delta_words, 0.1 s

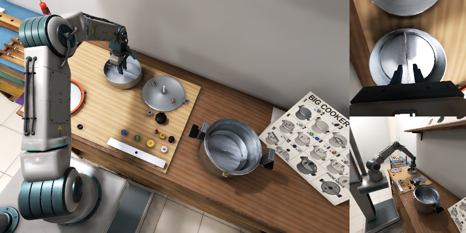R -180 793 665, 0 100 0, -37 0 -93, 28. Base. Camera 1626, 10 88 46, 99 -11 0

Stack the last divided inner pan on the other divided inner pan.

R right 1 down 10 tipaway 0
